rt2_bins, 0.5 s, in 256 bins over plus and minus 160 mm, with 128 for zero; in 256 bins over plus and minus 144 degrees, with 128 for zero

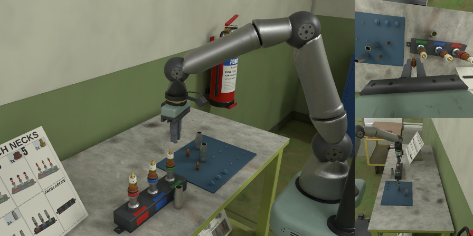R 445 277 1015, 0 0 -100, -19 98 0, 12. Base. Camera -137 1036 1525, 55 -72 -42, -79 -61 2

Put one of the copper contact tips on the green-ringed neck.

0 125 149 125 128 128 131 255 128 128 128
